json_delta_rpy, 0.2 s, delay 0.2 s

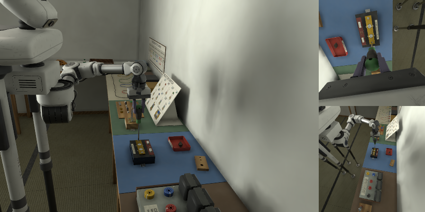R 577 225 228, 3 -1 -100, -98 -17 -3, 31. Base. Camera 491 -907 709, 16 92 -37, 99 -14 7

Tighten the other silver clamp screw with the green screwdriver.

{"arm": {"position": {"x": 1.4, "y": -1.4, "z": 0.0}, "rotation": {"roll": 0.4, "pitch": -0.1, "yaw": -23.7}, "grip": 0.20}}
